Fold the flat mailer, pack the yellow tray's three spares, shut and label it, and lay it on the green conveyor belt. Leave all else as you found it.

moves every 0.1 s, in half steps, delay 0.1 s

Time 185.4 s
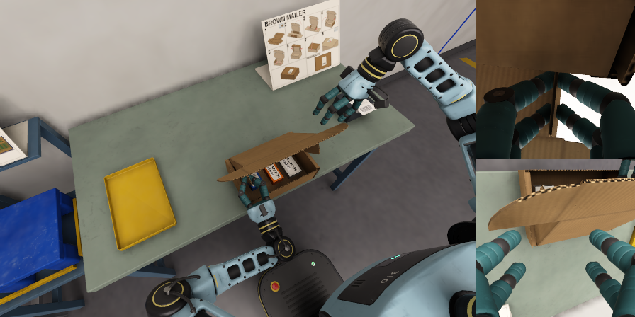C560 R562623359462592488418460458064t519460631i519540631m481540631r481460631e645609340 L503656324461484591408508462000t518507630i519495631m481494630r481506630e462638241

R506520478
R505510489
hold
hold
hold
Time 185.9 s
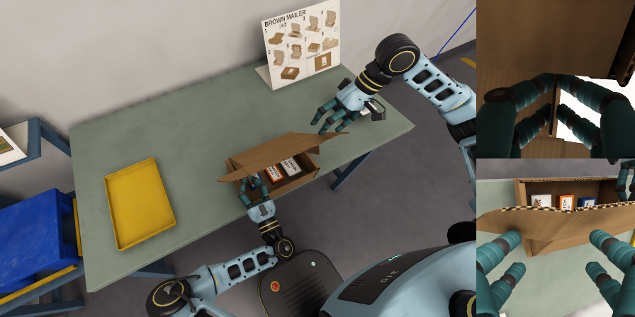C560 R562626354461591488418460459063t518460631i519540631m481540631r481460631e648612339 L503657324461484591408507462000t518507630i519495631m481494630r481506630e462638241

L502498496t500484492i500530479m500528481r500475485
L502498493t500494497i500513493m500512494r500490495
L506500488t500501500i500499500m500499500r500501500
L511502477t500503500i500497500m500497500r500503500
L521506457t500504500i500495500m500495500r500504500
L524510438500498500500t500516500i500481499m500483499r500516500
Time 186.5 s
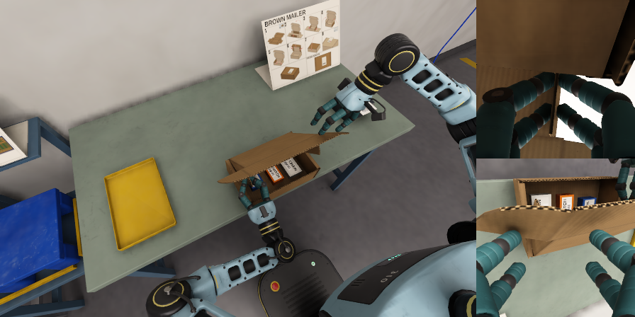C560 R562627354462591488418460459064t518460631i519540631m481540631r481460631e648612339 L504657323461483591408507462001t518510630i519493631m481491631r481509630e462638240

L507512425498492504500t500526500i500471500m500473500r500532499
L482512424494482509500t500533499i500472500m500473500r500531500e498518457
L442508434492468516500t500518500r500520500e494514440
R502502496 L407506447487456519500t500506500r500507500e494512428
R508518484500500497500 L380502468479450518500e491498433
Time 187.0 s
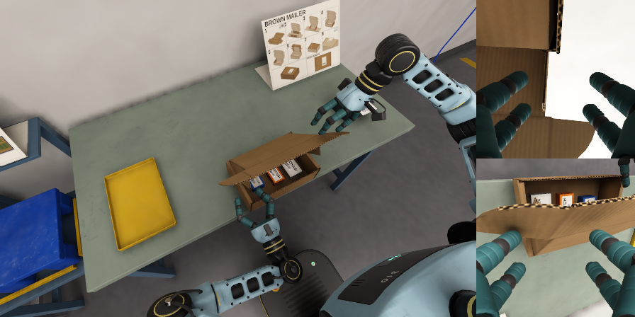C560 R562627354461591487418460459063t518460631i519540631m481540631r481460631e648612339 L503659309454485587411502454062t518542630i519464631m481464631r481539631e462642233

R515538469501500494500t501500500 L370500488471448511500
R521552460500498490500 L369498514463450500500
R524558458500498490500 L373496533457454489500
R522562459500500490500 L380496543452458475500
R519566461500500490500 L394496538449464460500
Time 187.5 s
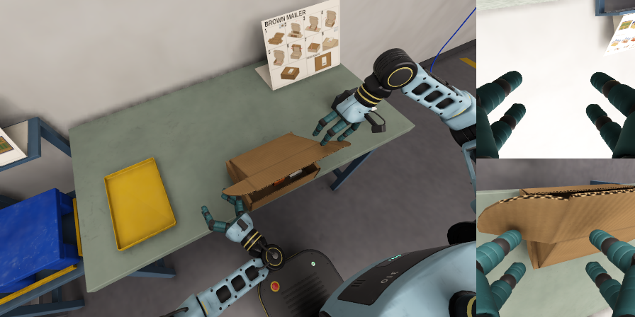C560 R565634349466593488417464458063t519460631i519540631m481540631r481460631e651614337 L476660307427498569433484428064t518541631i519461631m481461631r481540631e459638224

R517568465499502491500 L424494518448474446500
R515568469500502493500t500499500 L458494501452486431500
R513570473500502493500 L487496485456496423500e482444479
R512574476 L502496479460500418500e484444475
R509576481499500496500t499500500 L505498476460500418500e486450473
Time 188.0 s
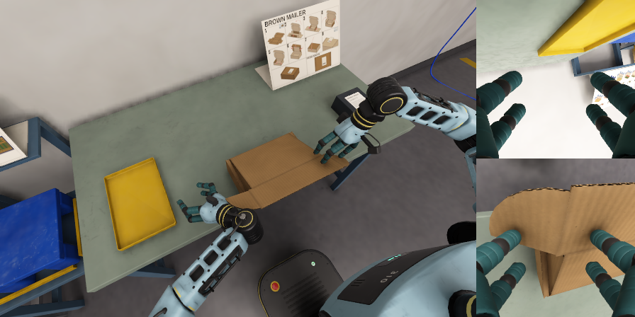C560 R568648342471595489414469459065t519460631i519540631m481540631r481460631e656619335 L460661311426548548438481424064t518541631i519461631m481460631r481540631e455629223

R507576485501500494500 L507498475460500418500e490458480
R505574489501500494500 L513496471460506418500
R504572492502500493500 L522490466460514421500
R502550493 L543484454461532429500
R502526496500500497500 L563476447462546438500
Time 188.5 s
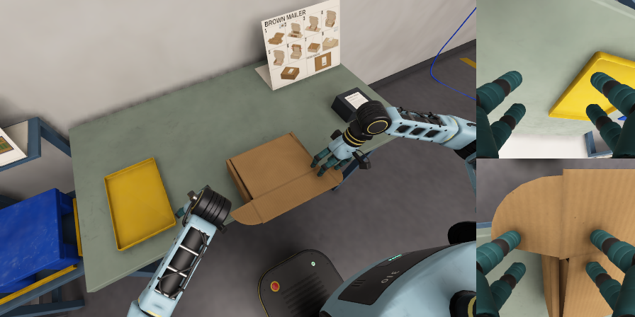C560 R570665339475596489413473459065t518459631i519540631m481540631r481460631e658623333 L464662305469591528430498429064t518541631i519461631m481460631r481540631e453620218

L588476451468554449500e498490504
Rt501501500 L605478468473552460500e499502533
Ri500499501 L617490501481538474500e502518568
R502500499 L618500533489520485500e508530593
L610516549494508492500e515536598
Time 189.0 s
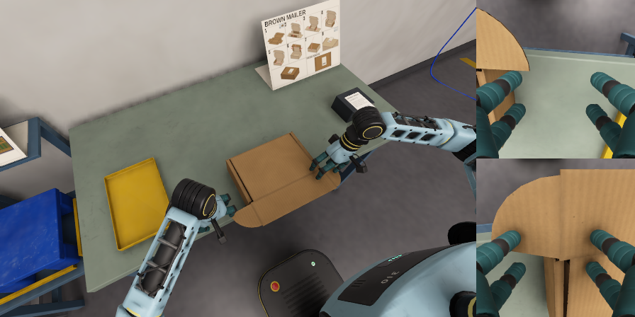C560 R570668339477597489413474458065t519460631i519540631m481540631r481460631e658624333 L482658297509599510412513454064t518541631i519461631m481460631r481540631e453619221

L595528549497502492500e519534587
L578540540499500491500
L562546531500500493500
Rt500501501 L539536519
hold
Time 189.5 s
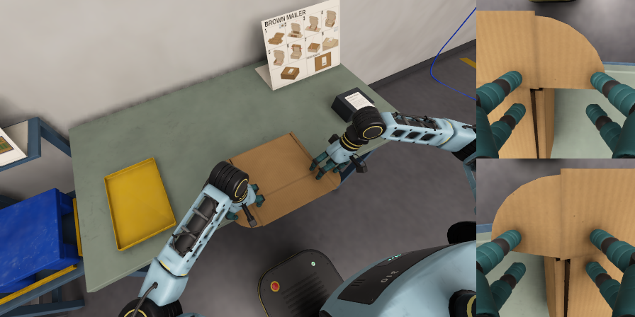C560 R570668339476597489413474459064t519460631i519540632m481540631r481460631e658624333 L502664306515599506411516457064t518541631i519461631m481460631r481540631e456626238

Ri500499499
Ri500500499 L502502499t500499500
hold
Rt499501499 Lt500499501
hold
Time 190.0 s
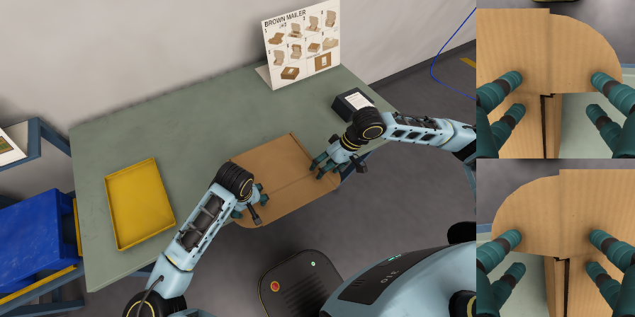C560 R570668339477597489413474459063t519460632i519539631m481540631r481460631e658624333 L504666307516599506411517457064t518541631i519461631m481460631r481540631e457627240

R502502499 L500504497502500496500t500498501
R502510499498500501500 L504516495507498485500
R504516499495498506500 L507528492512498476500
R503520498489498518500 L505530494515498467500
R503520498484500529500t500499500 L504526495519498461500t501500499
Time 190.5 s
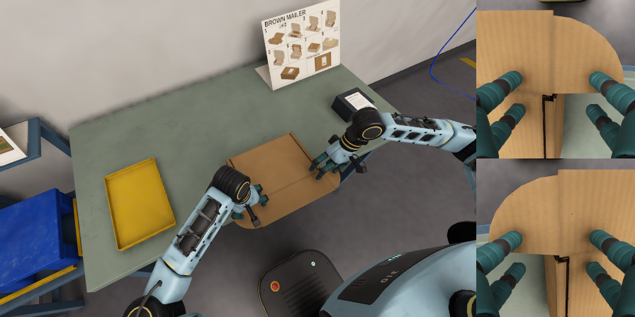C560 R570669339476596488413473459063t518461631i519540631m481540631r481460631e659625332 L505669307522597509413524457063t518539632i519461631m481460631r481540631e457628236

R502518499481500536500 L502520496519498461500
R502516499483502537500t501499500 L503518498519498461500
R499514498483502537500 L502516499520500463500
R498514497483502537500 L503514500520500463500
R498514497483500537500 L503514500519498464500
